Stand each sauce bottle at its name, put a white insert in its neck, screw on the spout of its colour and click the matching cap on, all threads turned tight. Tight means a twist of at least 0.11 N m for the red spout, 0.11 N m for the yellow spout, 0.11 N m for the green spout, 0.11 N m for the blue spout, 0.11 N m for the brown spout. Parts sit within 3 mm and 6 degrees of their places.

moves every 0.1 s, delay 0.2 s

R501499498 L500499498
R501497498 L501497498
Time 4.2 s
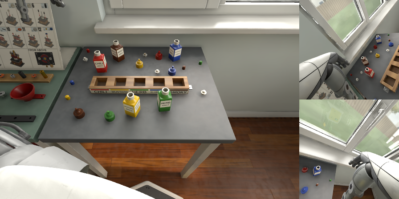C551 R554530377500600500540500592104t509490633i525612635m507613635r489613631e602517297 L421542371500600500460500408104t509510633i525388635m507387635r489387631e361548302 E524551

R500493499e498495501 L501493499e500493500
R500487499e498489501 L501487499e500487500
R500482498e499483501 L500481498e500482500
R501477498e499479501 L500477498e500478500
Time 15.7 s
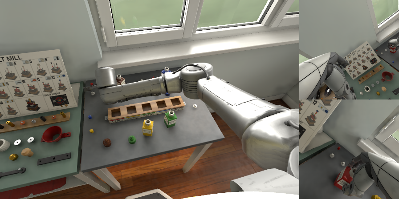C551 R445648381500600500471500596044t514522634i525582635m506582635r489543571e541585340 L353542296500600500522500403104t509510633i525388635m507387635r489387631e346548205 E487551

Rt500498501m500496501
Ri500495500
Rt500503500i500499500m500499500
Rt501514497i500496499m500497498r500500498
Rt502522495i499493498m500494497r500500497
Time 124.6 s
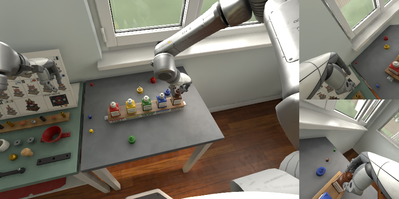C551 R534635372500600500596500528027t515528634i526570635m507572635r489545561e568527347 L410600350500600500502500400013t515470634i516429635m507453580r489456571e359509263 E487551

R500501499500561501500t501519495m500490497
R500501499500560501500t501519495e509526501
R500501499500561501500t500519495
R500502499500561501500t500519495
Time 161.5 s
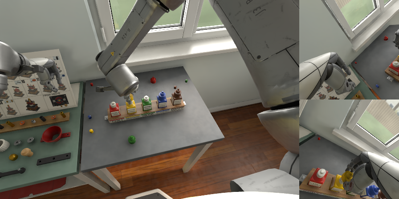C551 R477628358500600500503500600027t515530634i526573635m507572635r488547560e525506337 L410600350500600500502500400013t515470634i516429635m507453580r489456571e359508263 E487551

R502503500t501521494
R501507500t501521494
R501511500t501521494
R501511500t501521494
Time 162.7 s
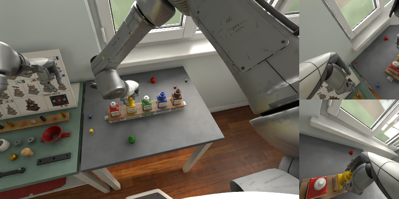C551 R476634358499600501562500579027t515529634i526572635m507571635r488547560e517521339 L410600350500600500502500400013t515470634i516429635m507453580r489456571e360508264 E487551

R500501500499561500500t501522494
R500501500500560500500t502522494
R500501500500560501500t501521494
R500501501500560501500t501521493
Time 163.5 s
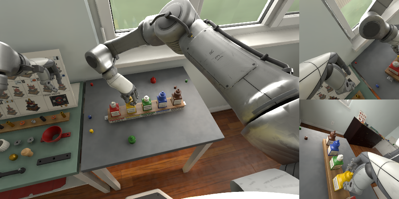C551 R476634359500600500571500430026t515530634i526573635m507572635r488547560e524546344 L410600350500600500502500400013t515470634i516429635m507453580r489456571e360508263 E487551

R503501501500561501500t501521494
R503501501500561501500t501521494e556501509
R503501501500561501500t501521494
R503501501500561502500t501521494
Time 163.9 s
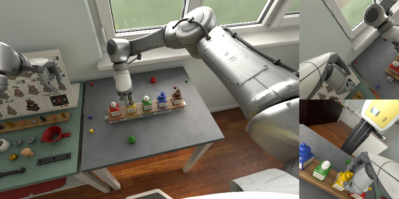C551 R476634359501600501495501400026t515530634i526573635m507572635r488547560e543548348 L410600350500600500502500400013t515470634i516429635m507453580r489456571e359509263 E487551

R503501501500561502500t501521494
R504501500500561501500t501521494
R503501500500561501500t501521494
R503501499500561501500t501520494
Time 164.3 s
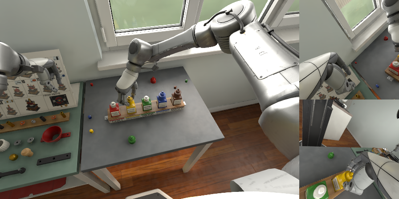C551 R476635359501600500421501438026t515530634i526573635m507572635r488547560e565543349 L410600350500600500502500400013t515470634i516429635m507453580r489456571e359509263 E487551

R501501498500560501500t501521494
R500501497500560501500t501521494e458442495
R500500498500560501500t501521494
R502500500501561500500t501521494e452473494
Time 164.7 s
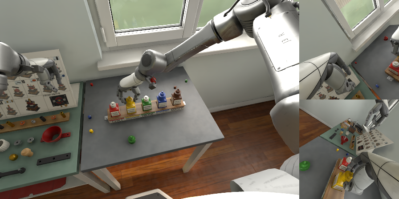C551 R476635359500600499402500518026t515530634i526573635m507571635r488547560e562524347 L410600350500600500502500400013t515470634i516429635m507453580r489456571e359508263 E487551

R502500500502561500500t501521494e473506501
R504502499501561498500t501521494e487532507
R505502498500561498500t501521494e484541508
R503502497500560498500t501521494
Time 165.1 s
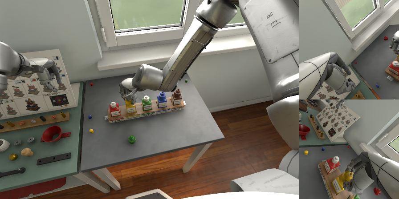C551 R476634359498600500448499586026t515530634i526573635m507571635r488547560e550522347 L410600350500600500502500400013t515470634i516429635m507453580r489456571e360508264 E487551

R501502497501560498500t501521494
R500502497501556498500t501521494e457517496
R501501497500537499500t501521494
R501501498500516499500t501521494
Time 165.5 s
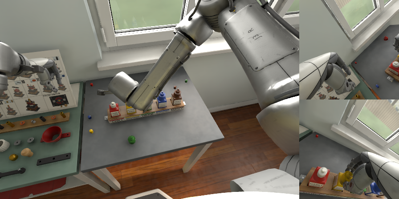C551 R476635358499600500529501596026t515529634i526572635m507571635r488547560e538532347 L410600350500600500502500400013t515470634i516429635m507453580r489456571e359509263 E487551

Rt501521494
Rt501521494
Rt501516496i498492498m500493498
Rt500505499i499497499m500498499
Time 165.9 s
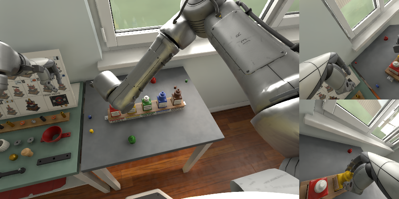C551 R476635358500600500550500586026t515530634i526572635m507571635r488547560e534532346 L410600350500600500502500400013t515470634i516429635m507453580r489456571e359508263 E487551

Rt500499500i500501500m500501500
hold
Rt500499500i500501500m500501500
Rm500501500
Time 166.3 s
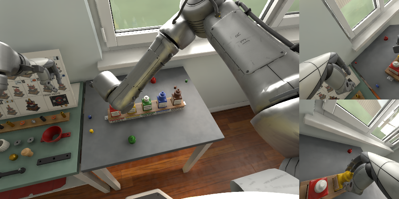C551 R476635358500600500550500586030t515528634i526574635m507573635r488547560e534533346 L410600350500600500502500400013t515470634i516429635m507453580r489456571e359508263 E487551

Rt500497500i500503500m500503500
Rt499493500i500507500m500506500r500498503
Rt499494500r500499505
Rt499497500i500503500r501499506
R501498500500496500500i500499500r501499506
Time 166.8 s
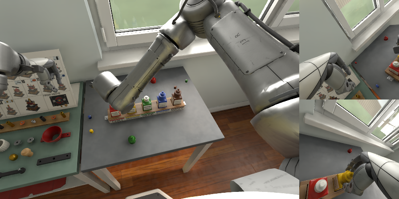C551 R476635358500600500550500586039t514523634i526579635m507577635r488546562e534533346 L410600350500600500502500400013t515470634i516429635m507453580r489456571e359508263 E487551

R501498502500477500500r500499505
R501498503500456500500r500498504e530490504
R502498501500445501500r500499503e541489504
R502498499500442501500e546490503
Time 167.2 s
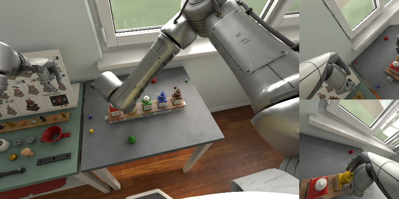C551 R476635359501600500532500595042t514521634i526580635m507579635r489545569e540531347 L410600350500600500502500400013t515470634i516429635m507453580r489456571e360508263 E487551

R502499498500441501500e548494501
R501499499500441501500
R501500499500441501500e541499498
R502499499500441501500
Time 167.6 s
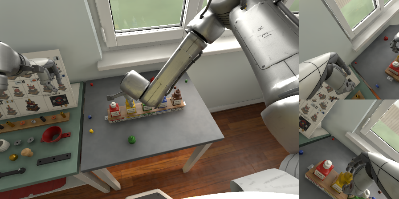C551 R476635359501600500453500588042t514521634i526580635m507579635r489544571e557527348 L410600350500600500502500400013t515470634i516429635m507453580r489456571e359508263 E487551

R502499499499441501500
R502499499499442501500
R502499500499442501500
R501499500499441501500
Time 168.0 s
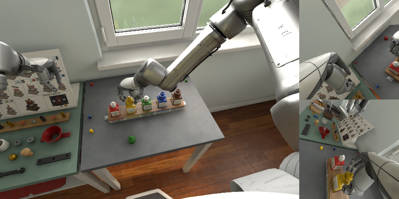C551 R476635359501600501403500526042t514521634i526580635m507579635r489544571e566527347 L410600350500600500502500400013t515470634i516429635m507453580r489456571e359508263 E487551

R501498500499441500500
R500498499499441500500
R500499499500441500500
R500499498500442500500e451523500
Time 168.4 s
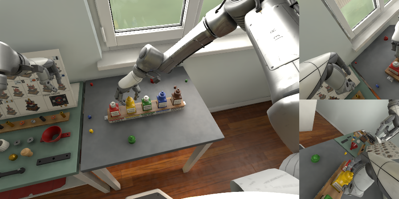C551 R476635359499600501415500447042t514521634i526580635m507579635r489544571e556531348 L410600350500600500502500400013t515470634i516429635m507453580r489456571e359508263 E487551

R501499499500442499500e450526497
R501499499500441498500
R500499499500441498500
R500498498500442499500e451514489
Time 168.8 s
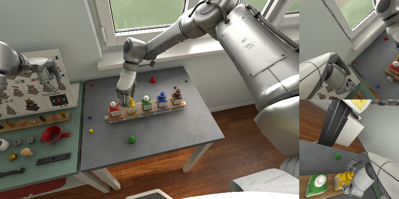C551 R476634359498600500481500402042t514521634i526580635m507579635r489544571e538539347 L410599350500600500502500400013t515470634i516429635m507453580r489456571e359508262 E487551

R501499498500442499500
R501499499501442499500
R501499499501442499500e469492488
R501499498501441499500e479490491
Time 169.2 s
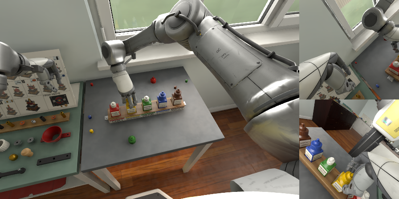C551 R477635359499600499559500419042t514521634i526580635m507579635r489544571e521541343 L410600350500600500502500400013t515470634i516429635m507453580r489456571e359509263 E487551

R501499498501441499500e488488494
R500498499501441499500
R500498500501441499500
R501499499501442500500
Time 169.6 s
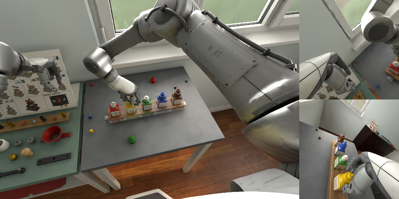C551 R477635359499600500599501488042t514521634i526580635m507579635r489544571e516534341 L410600350500600500502500400013t515470634i516429635m507453580r489456571e360508263 E487551

R501498499501442500500
R501498499501442500500
R501498499500442500500
R501499499500446500500t500502500i500499500m500499500
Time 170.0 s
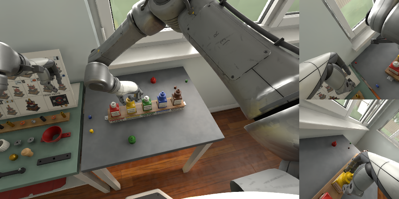C551 R477635359500600500576500564042t514521634i526580635m507579635r489544571e517522339 L410600350500600500502500400013t515470634i516429635m507453580r489456571e360508263 E487551

R501499498500465500500t501505500i500496500m500495500
R501499498501486500500t501505500i500496500
Rt501505500i500496500m500495500
Rt500499500i500496500m500495500
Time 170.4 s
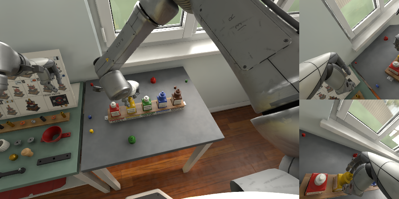C551 R476635359500600500525500597036t514524634i526577635m507577635r489544571e521515339 L410600350500600500502500400013t515470634i516429635m507453580r489456571e359508263 E487551

Rt500499500i500496500m500495500
Ri500496500m500495500
Ri500496500m500495500
Ri500495500m500501500
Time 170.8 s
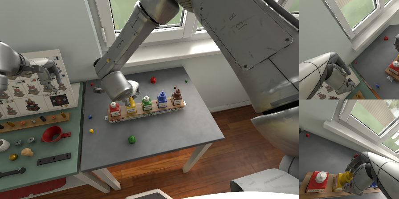C551 R476635359500600500524500597031t514524634i526572635m507571635r489544571e521515338 L410600350500600500502500400013t515470634i516429635m507453580r489456571e360508263 E487551

Ri500498500m500501500
Rt501510498i499498499m500496498r500500499
Rt502518496i498494498m500491497r500500497
Rt501514497i499495498m500493498
